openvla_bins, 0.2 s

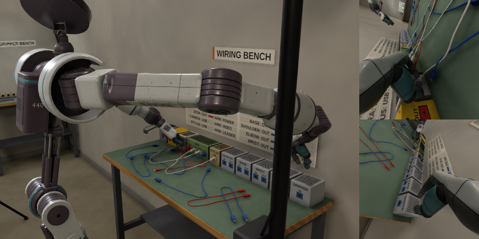R 496 174 1332, 37 85 38, -36 -24 90, 14, tips 21 34 153, 23 83 155, 8 54 93. L 5 157 2045, 55 65 53, -58 -17 80, 2, tips 24 -42 134, 27 -73 136, 9 -56 78. Base. Camera 739, -2 -96 -27

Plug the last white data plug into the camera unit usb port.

114 125 142 130 121 120 30 128 128 128 128 128 128 128 128 128 128 128 128 128 128 128 0 127 140 135 127 116 135 128 128 128 128 128 128
